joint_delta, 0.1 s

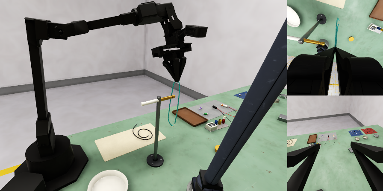R joints -68 -46 132 67 100 91, 266 -487 321, 78 48 -40, 52 -85 -1, 66. L joints 60 6 74 18 94 -69, 208 86 284, -22 -25 -94, 75 -66 1, 1. Camera -309 131 439, 91 11 -39, 13 -99 2

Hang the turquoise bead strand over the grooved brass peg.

L513498520506489445499
